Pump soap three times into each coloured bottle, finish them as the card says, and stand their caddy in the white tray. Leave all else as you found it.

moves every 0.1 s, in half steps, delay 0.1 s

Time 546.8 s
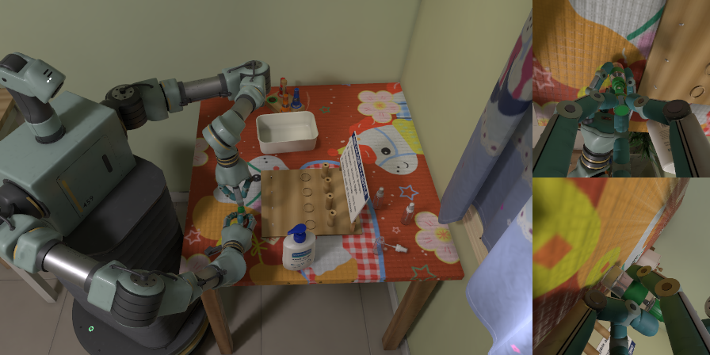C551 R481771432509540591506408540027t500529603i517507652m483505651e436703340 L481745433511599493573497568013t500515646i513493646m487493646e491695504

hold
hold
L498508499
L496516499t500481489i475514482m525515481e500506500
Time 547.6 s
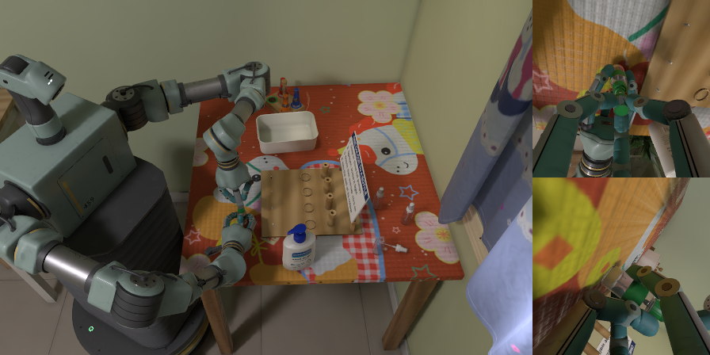C551 R481771432509540591506408540027t500529603i517507652m483505651e436703339 L480748433511599493573497568012t500514646i513493646m487493646e491697504

L498518499
L498516499
L498514499
L498514499
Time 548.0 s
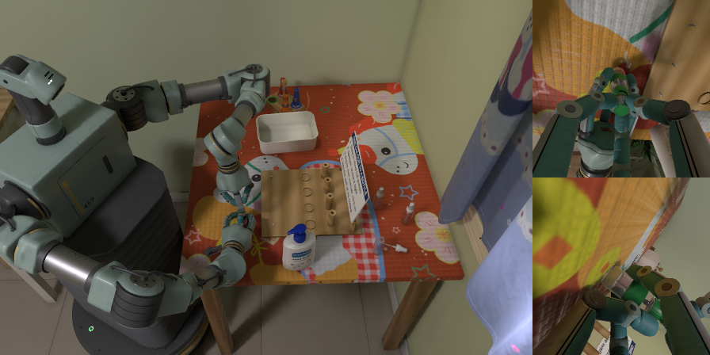C551 R481771432509540591506408540027t500529603i517507652m483505651e436703339 L480752433510599493573497568012t500514646i513493646m487494646e491699504

L498512499
L498516501
L498520501
L498522501i474514481m527514481
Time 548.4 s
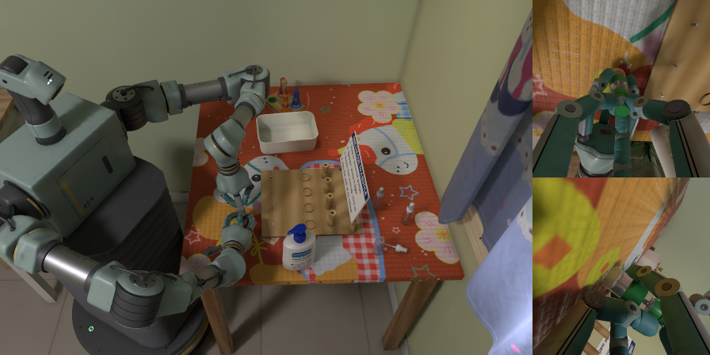C551 R481771432509540591506408540027t500529603i517507651m482505651e436703339 L481753433511599492573497568012t500514645i512494645m487495645e491700505

Lt500479488m527513481
hold
hold
Ri504503500m496504500
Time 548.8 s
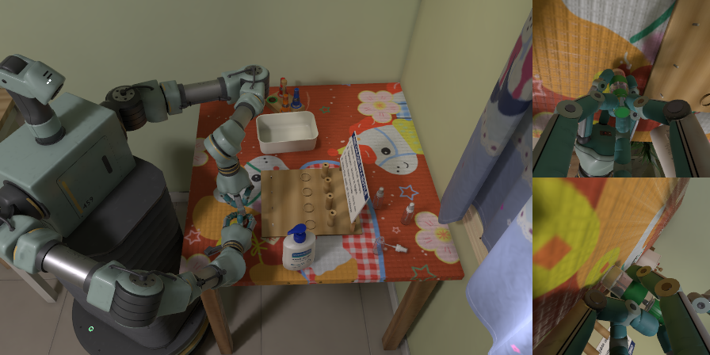C551 R481771432509540591506408540027t500529603i517506651m482504651e436703340 L481754433511599492573497568012t500514645i512494645m487495645e491700505

Ri511508499m489508499
Ri511508498m490509498
Ri511508498m490508498
Ri507505498m492507498
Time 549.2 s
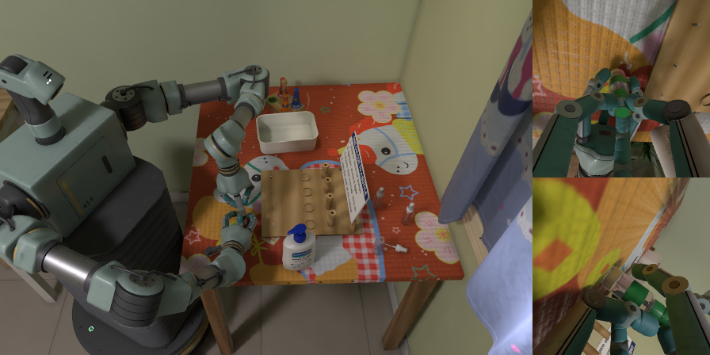C551 R480771432509540591506408540040t500529603i525513650m474511649e436703340 L481754433511599492573497568012t500514645i512494645m487495645e491700505

Ri503503498m496504498
Rm499503498
Rm501501499
Ri500501499
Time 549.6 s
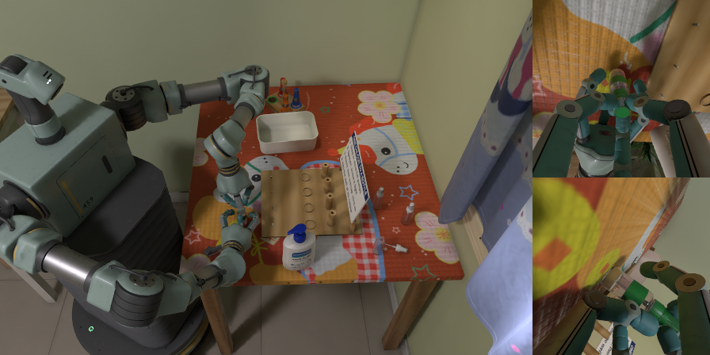C551 R480771432509540591506408540048t500529603i530516648m470516647e436703340 L481754433511599492573497568012t500514645i512494645m487495645e491700505

hold
hold
hold
hold
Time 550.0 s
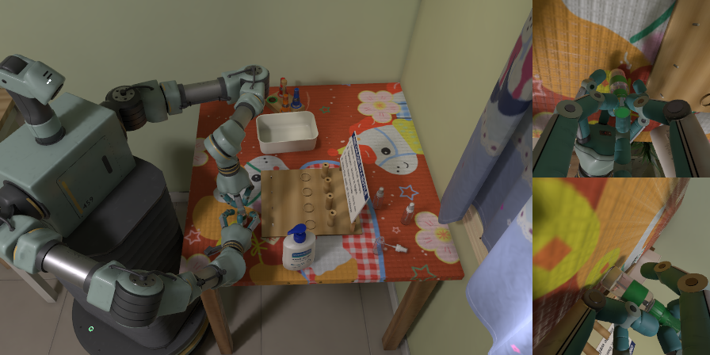C551 R480771432509540591506408540048t500529603i529517647m470517647e436703340 L481754433511599492573497568012t500514645i512494645m487495645e491700505

hold
L496498501
L496476501
L498452499
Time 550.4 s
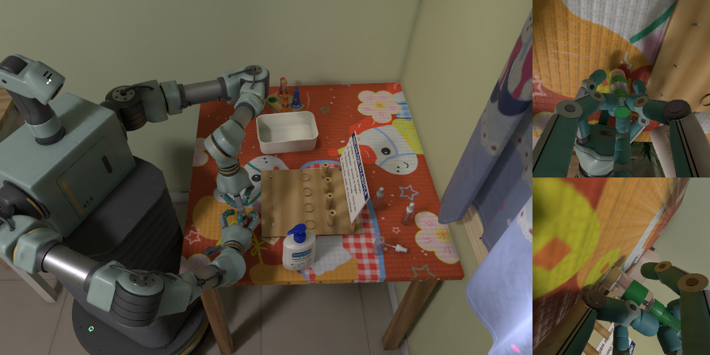C551 R480771432509540591506408540048t500529603i530517647m470517647e436703340 L481754433511599492573497568012t500514646i512494645m487495645e491700505

L498426501
L498416513502498499500
L500418534502496499500
L508424569504492499500
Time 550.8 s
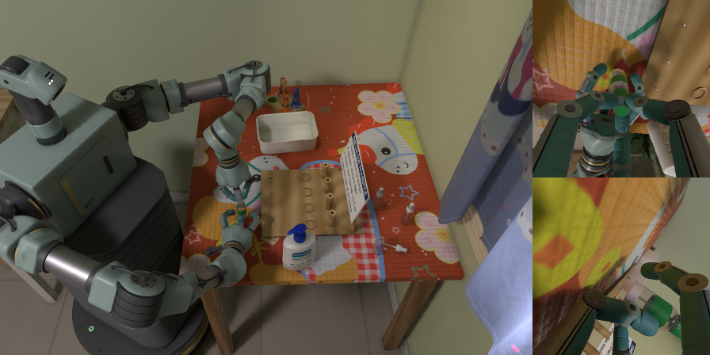C551 R481771432509540591506408540048t500529603i530517647m470517647e436703339 L481743434511599493573497568012t500514646i512494645m487494645e490692506

L516432602504490499500
L522442627506486498500
L522454642506486500500
L524466647508484500500
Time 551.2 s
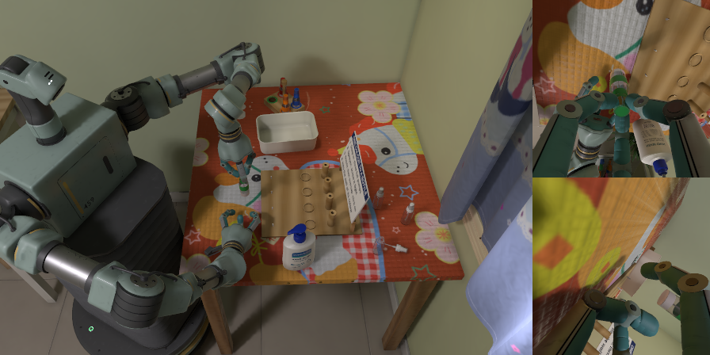C551 R481771432509540591506408540048t500529603i530517647m470517647e436703339 L484732451512599496568495573012t500514646i513494645m487494645e480687525

L524476649508484498500
L524486649508484498500
L522492650508486498500
L523496652508486498500
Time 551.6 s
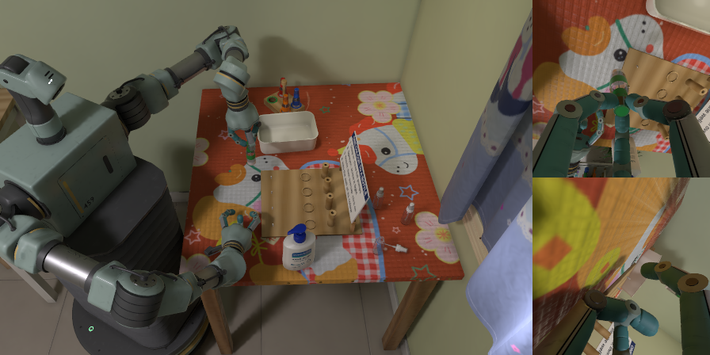C551 R481771432509540591506408540048t500529603i530517647m470517647e436703339 L488728474512599500562492578012t500514646i513494645m487494645e468688540

L523498652507486496500i473514480m526515481
L525498651507484496500
L525498651509484495500
L525498651510484497500
